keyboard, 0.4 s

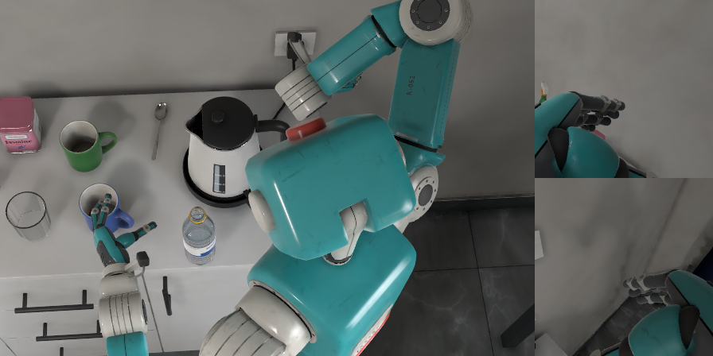R 141 1149 730, -17 79 59, 96 0 28, 63, tips 10 -8 81, 14 69 82, 3 70 83, -8 70 80, -19 69 68. L -154 1213 506, 44 28 85, 87 12 -48, 63, tips 10 8 81, 14 -69 82, 3 -70 83, -8 -70 80, -19 -69 68. Camera 1745, 4 91 42, 100 -4 0

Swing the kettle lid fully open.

R> f5 L> f5
